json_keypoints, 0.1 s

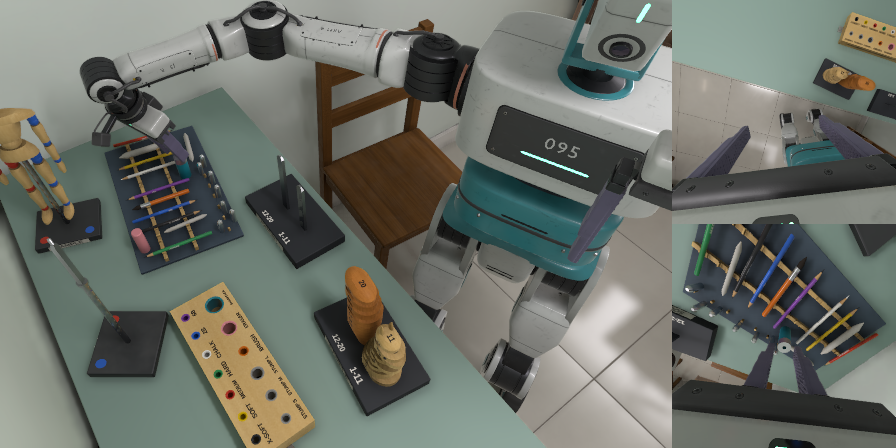R 253 -723 94, -34 2 -94, -5 -100 0, 35. L 349 129 417, 0 0 -100, 0 -100 0, 128. Base. Camera 761 -12 884, -52 -31 -80, -51 86 0
{"right": {"points": [293.8, -725.0, 206.6, 254.1, -695.5, 93.8, 251.1, -750.7, 94.0]}, "left": {"points": [349.4, 128.7, 537.4, 349.3, 54.6, 417.5, 349.3, 202.6, 417.4]}, "base": [0.0, 0.0, 0.000]}

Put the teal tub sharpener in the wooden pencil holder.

{"right": {"points": [291.7, -725.2, 193.2, 252.0, -695.7, 80.4, 249.0, -750.9, 80.5]}, "left": {"points": [349.5, 128.6, 537.5, 349.3, 54.4, 417.6, 349.3, 202.4, 417.4]}}
